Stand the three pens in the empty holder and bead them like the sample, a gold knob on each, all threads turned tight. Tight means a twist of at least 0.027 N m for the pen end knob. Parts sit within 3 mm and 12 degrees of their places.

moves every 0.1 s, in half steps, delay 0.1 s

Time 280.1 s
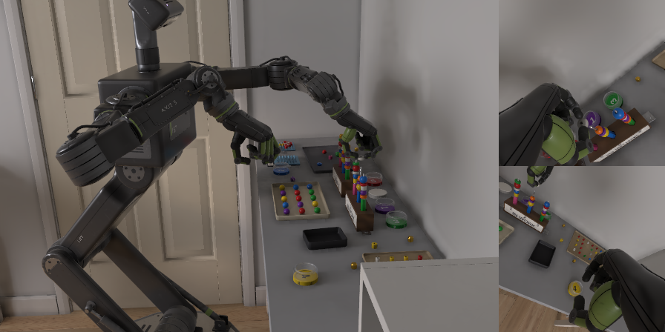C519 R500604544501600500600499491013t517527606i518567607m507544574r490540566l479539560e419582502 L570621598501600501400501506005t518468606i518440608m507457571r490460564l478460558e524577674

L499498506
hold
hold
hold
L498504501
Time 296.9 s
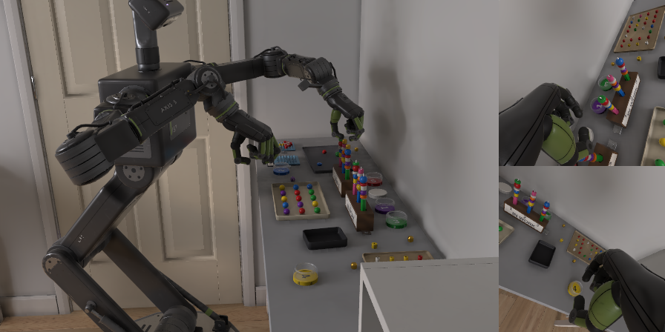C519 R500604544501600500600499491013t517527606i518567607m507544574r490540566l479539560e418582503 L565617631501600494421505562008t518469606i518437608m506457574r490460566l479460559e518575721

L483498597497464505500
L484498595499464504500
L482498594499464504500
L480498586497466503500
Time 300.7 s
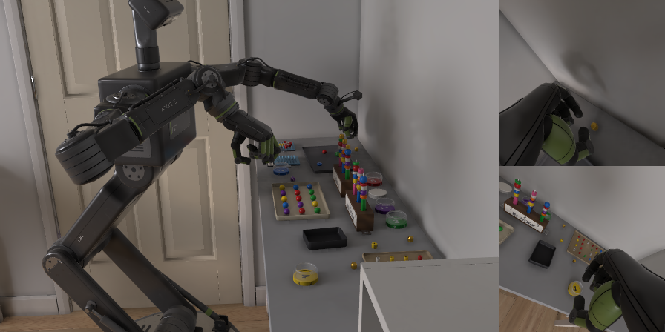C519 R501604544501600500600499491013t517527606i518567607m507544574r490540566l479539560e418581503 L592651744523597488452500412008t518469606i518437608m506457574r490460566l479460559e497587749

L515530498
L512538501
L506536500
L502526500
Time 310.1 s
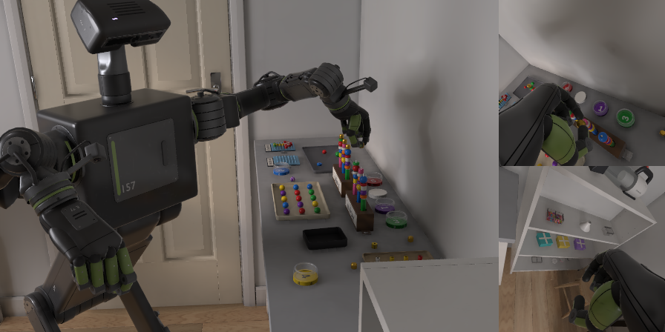C519 R446604418501600500582499442013t517527606i518567607m507544574r490540566l479539560e354581423 L569610589518598489448500414003t517467606i518442608m507456568r490459561l478460555e513583637

L501522554500464498500e481494512
L501522554500462498500e482492508
L501522552500462498500e486486507
L501522552500464498500e483478508
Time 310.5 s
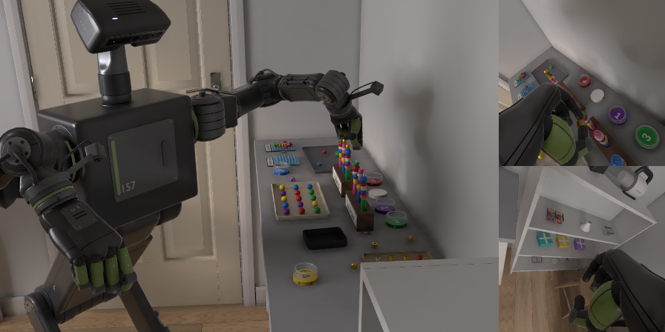C519 R446604418501600500582499442013t517527606i518567607m507544574r490540566l479539560e354581423 L570615601522597494475500403003t517467606i518442608m507456568r490459561l478460555e509581640

L500520549499466498500e484472506
L500516541499470498500e491476502
L502512532500476498500e496480501
L502508517500488500500e498488500
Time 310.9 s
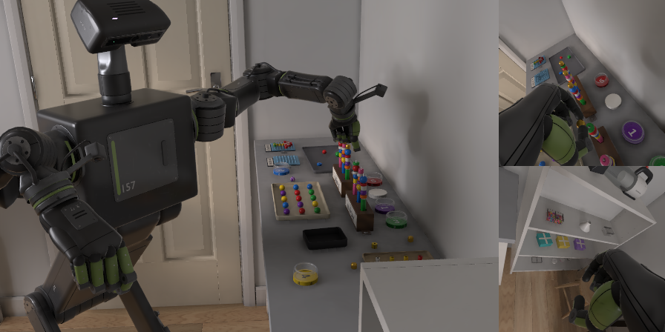C519 R446604418501600500582499442013t517527606i518567607m507544574r490540566l479539560e354581423 L570620611524597499499499400003t517467606i518442608m507456568r490459561l478460555e505576641

Le500494498
hold
hold
hold
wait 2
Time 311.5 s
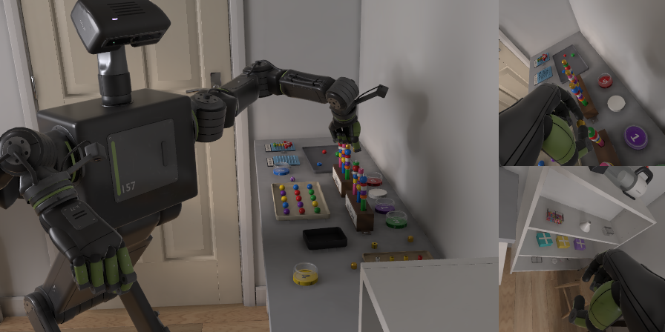C519 R446604418501600500582499442013t517527606i518567607m507544574r490540566l479539560e354581422 L570620613524597500502499400003t517467606i518442608m507456568r490459561l478460555e505574641

L501498496
hold
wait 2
L500510498
L503520497
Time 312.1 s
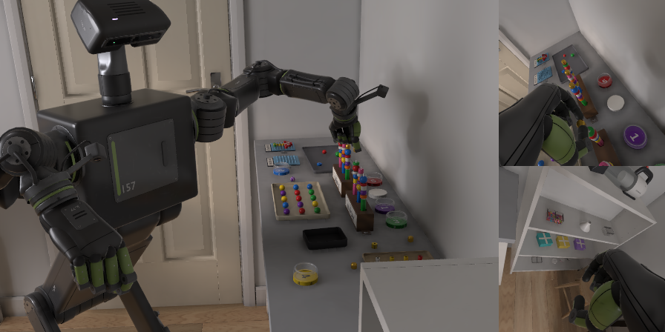C519 R446604418501600500582499442013t517527606i518567607m507544574r490540566l479539560e354581422 L570620613524597500502499400003t517467606i518442608m507456568r490459561l478460555e506574641

L503518497e505488495
L500514498e503486497
L498510500e500492498
L498508500
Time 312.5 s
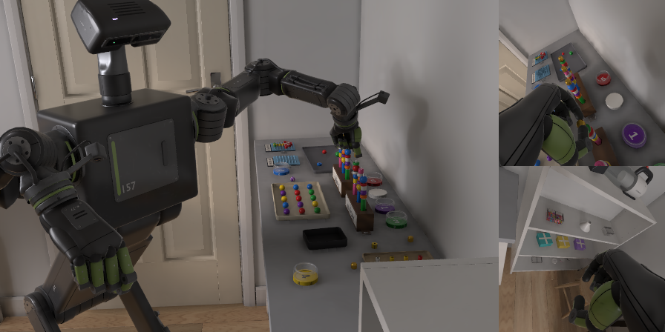C519 R446604418501600500582499442013t517527606i518567607m507544574r490540566l479539560e354581422 L571625612524597500502499400003t517467606i518442608m507456568r490459561l478460555e506572640

L498508501
L498506501
L498506500
L500506500500502500500
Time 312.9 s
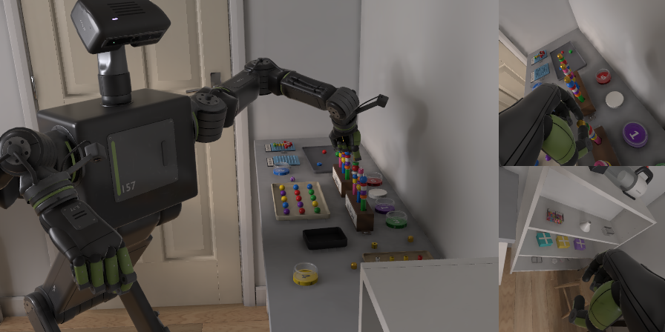C519 R446604418501600500582499442013t517527606i518567607m507544574r490540566l479539560e354581422 L570627612524597500502499400003t517467606i518442608m507456568r490459561l478460555e506572640

L500504500500522500500
L502502500500548500500
L502502500500568500500
L502502500500580500500
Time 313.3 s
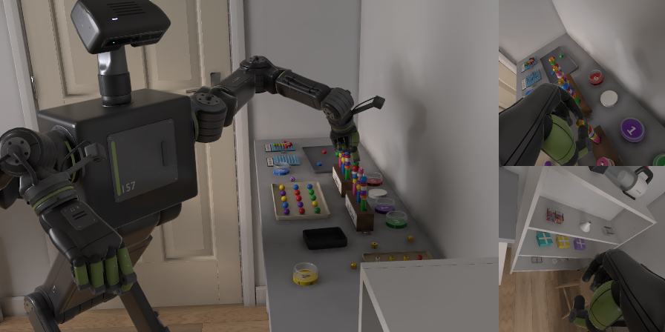C519 R446604418501600500582499442013t517527606i518567607m507544574r490540566l479539560e354581422 L571627612524597495484499401003t518467606i518442608m507456568r490459561l478460555e501570642

L500500500500586500500e410486522
L502500500500588500500
L502500499500586500500e427502512
L502500499500586498500
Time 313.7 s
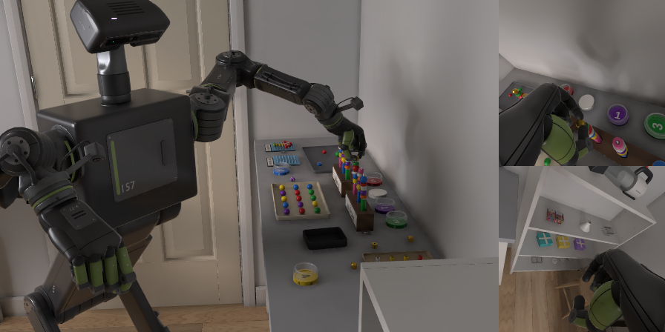C519 R445604418501600500582499442013t517527606i518567607m507544574r490540566l479539560e354581423 L571627612516597482429499429003t518467606i518442608m507456568r490459561l478460555e484566647

L504500499499578498500e462496503
L504500501499568498500
L504500501500564498500
L504500501500562498500
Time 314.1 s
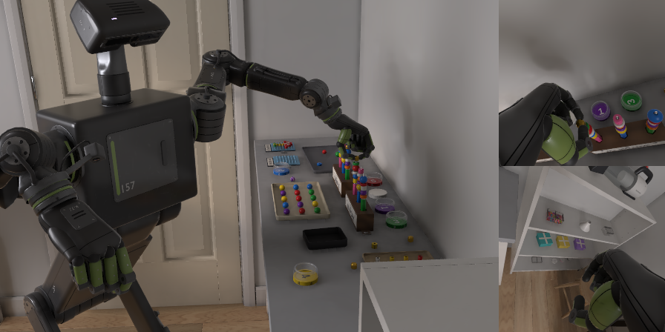C519 R445604418501600500582499442013t517527606i518567607m507544574r490540566l479539560e354581423 L571628611504597476402499481003t518467606i518442608m507456568r490459561l478460555e475566647

L504500499500564500500
L505500497500570500500
L503500497500578498500
L501502494500586498500
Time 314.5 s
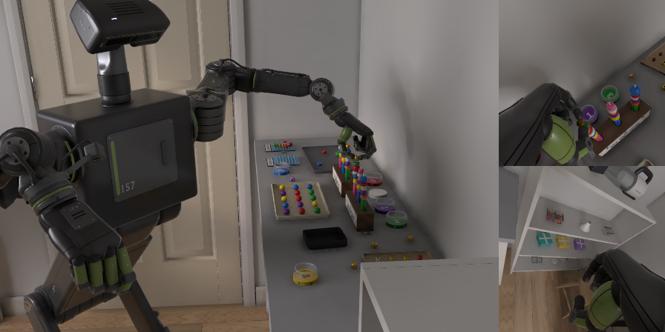C519 R445604418501600500582499442013t517527606i518567607m507544574r490540566l479539560e354581423 L571627611492597477405499530003t518467606i518442608m507456568r490459561l478460555e479575648

L501502494502588500500
L501502494502588500500
L500502494502586500500
L499502496502580500500
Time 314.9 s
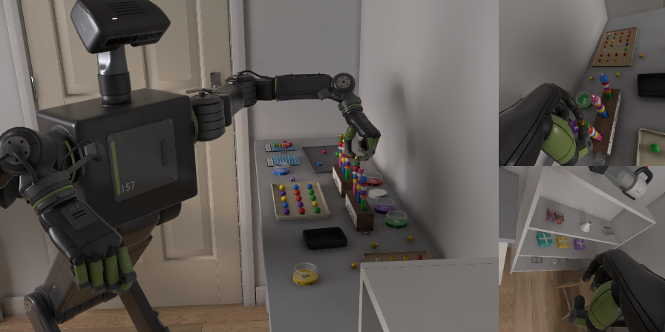C519 R446604418501600500582499442013t517527606i518567607m507544574r490540566l479539560e354581423 L570627611481597486442500582003t518467606i518442608m507456568r490459561l478460555e494583646

L499502496502568500500t500499500i501503498
L499502498502544500500i500501499
L498502500501518502500t500501500i500499500
Lt500503500i500498500
